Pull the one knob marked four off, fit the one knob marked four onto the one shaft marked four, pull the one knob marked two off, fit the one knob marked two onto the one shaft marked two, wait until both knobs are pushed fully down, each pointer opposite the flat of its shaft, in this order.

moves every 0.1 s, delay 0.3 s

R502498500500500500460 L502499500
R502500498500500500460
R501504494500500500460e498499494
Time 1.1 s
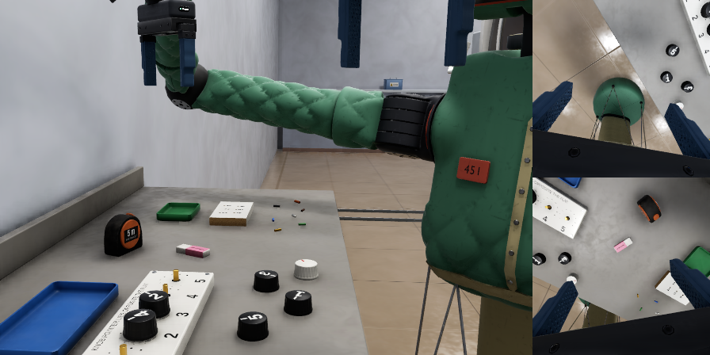C511 R459503476500600500436500577110e455503589 L531496382500600500436500577110e625496320

R501512486500501500470e499492494
R501520478e499486489
R500527470500501501500e495492482
R499532465500502501500e491501474
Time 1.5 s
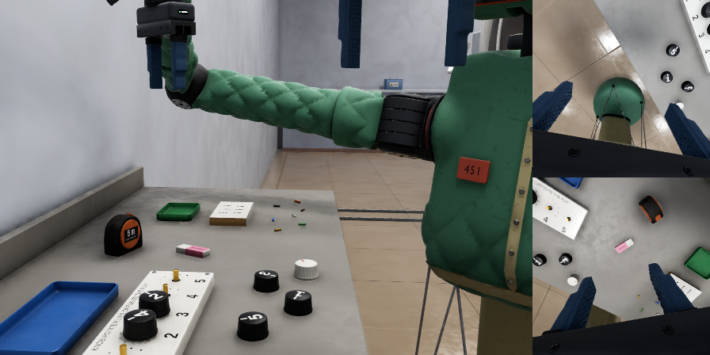C511 R459505474500600500436500577055e454503588 L531496382500600500436500577110e625497320

R499535463500502500500e489508470
R499535463499502500500e489511467
R500536463499502500500e490510467
R500536463499502500500
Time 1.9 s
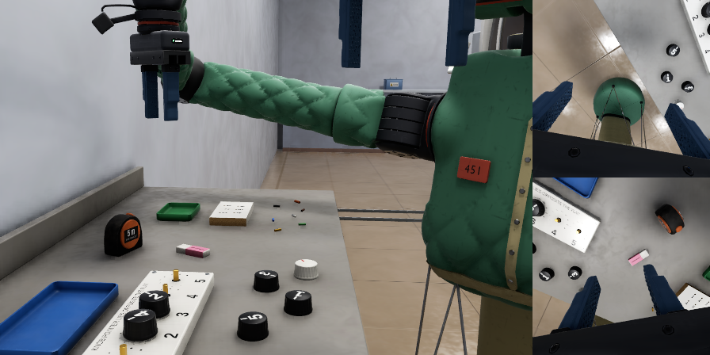C511 R458517461500600501438499578053e453499582 L531496382500600500436500577110e625496320

R500534463500502501500
R500535462500502501500
R500535462499502500500
R499535463499502500500e494512463
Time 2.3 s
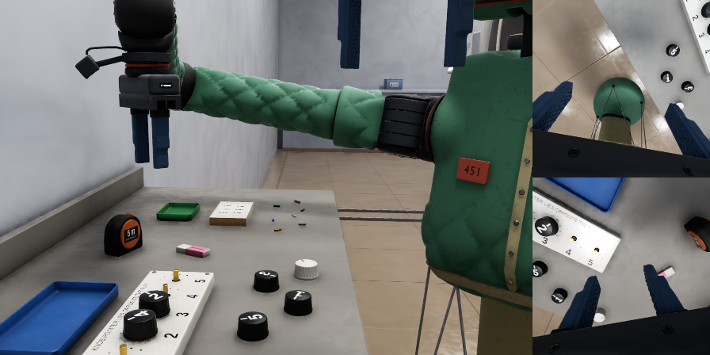C511 R457535443500600500440500580053e448504567 L531496382500600500436500577110e625496320

R499533466500502501500
R500529468500502501500
R500523476
R500513485499501500500
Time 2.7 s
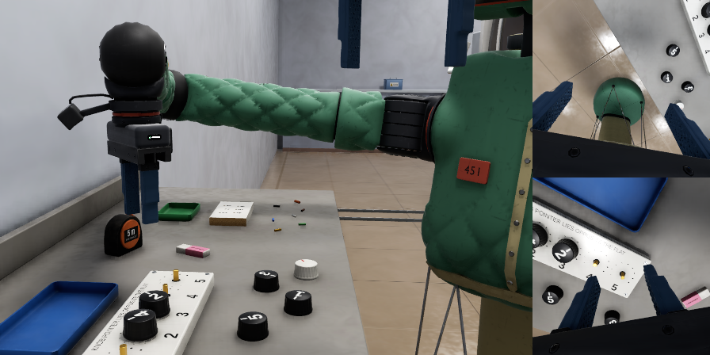C511 R456549429500600500443500582053e446508556 L531496382500600500436500577110e625496320

R500504494
R501501498
hold
hold
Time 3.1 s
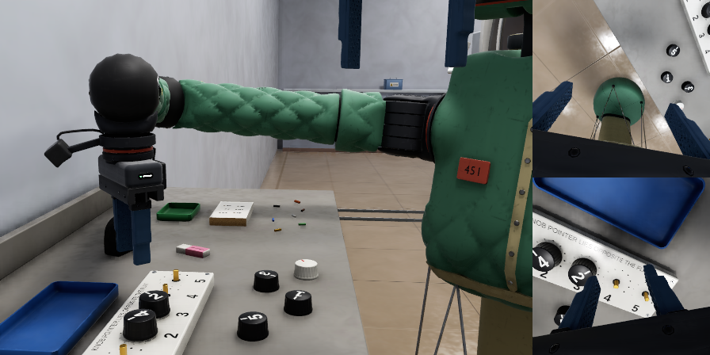C511 R455558420500600500444500583053e445511546 L531497382500600500436500577110e625496320

hold
hold
R501497501
R502496501
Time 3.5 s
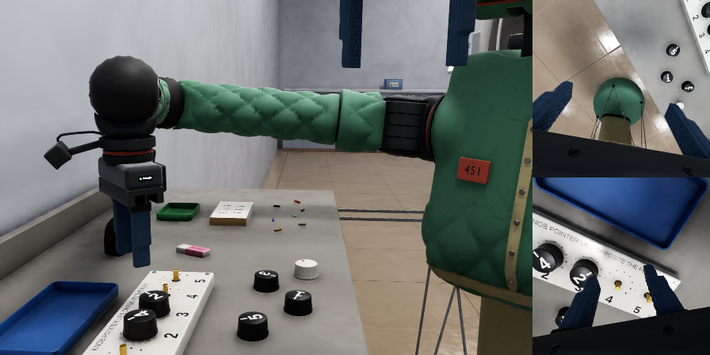C511 R455559420500600500444500583053e445512545 L531496382500600500436500577110e625496320

hold
R502498501
hold
hold
R502499494500495500500
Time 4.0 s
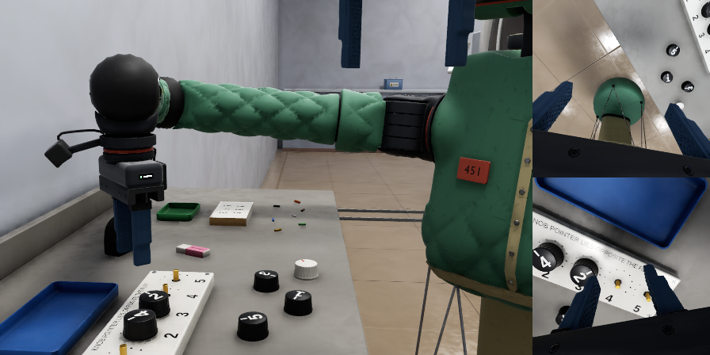C511 R456558420500600500444500583053e445511545 L531496382500600500436500577110e625496320

R505500486500489500500
R510502473500479500500
R513504461500471500500
R515506454500466501500e503505449
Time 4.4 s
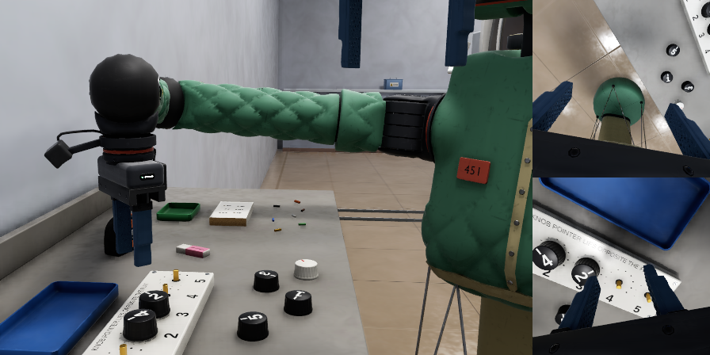C511 R456558418500600500440500580053e445511545 L531496382500600500436500577110e625496320

R514507456500467501500e505504450
R512508467500474500500e504507463 L502498501
R507509483499485500500e503508476
R503511494
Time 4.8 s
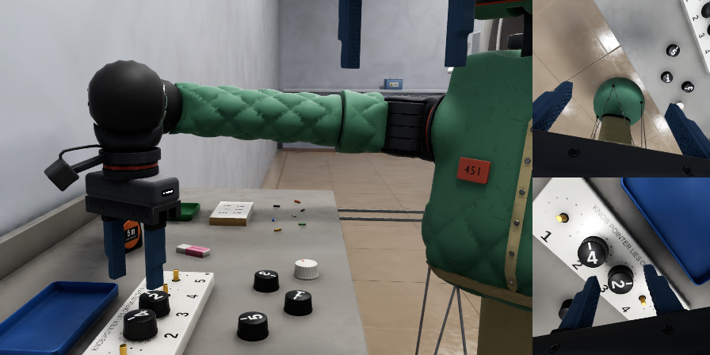C511 R461561399500600500409500542053e446513524 L531497382500600500436500577110e625496320

R501514499499498500500 L500499502
R500513500
R500512501
R501508501 L501499501
